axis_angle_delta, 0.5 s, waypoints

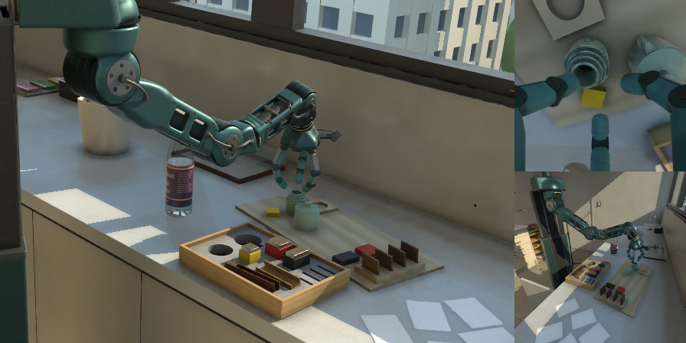R 607 305 967, -1 -1 -100, -57 -82 1, 45, tips 0 -31 152, 27 15 152, -26 15 152. Base. Camera -145 -1353 1663, 34 87 -35, 94 -34 7

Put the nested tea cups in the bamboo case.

position: 1.2 1.5 -0.8; rotation: 0.49 -0.72 0.49 0.7; gripper: 4.5; index: 0.0 0.0 0.0; middle: 0.0 0.0 0.0
